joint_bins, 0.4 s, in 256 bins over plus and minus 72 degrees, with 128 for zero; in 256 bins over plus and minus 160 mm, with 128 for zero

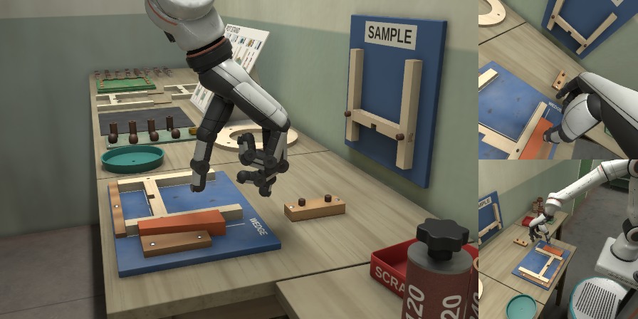R joints -20 13 117 -24 33 22, 559 184 82, -23 -1 -97, 97 4 -23, 68, tips 21 11 179, 29 125 181, 7 75 154, -14 57 94, -30 56 85. Torso joints 501. Base. Camera 394 -496 362, 23 91 -33, 97 -26 -2

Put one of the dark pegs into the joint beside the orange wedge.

128 128 128 128 128 128 185 128 115 125 125 136 125 129 127 109 128 128 128 128 128 128 128 128 128 128
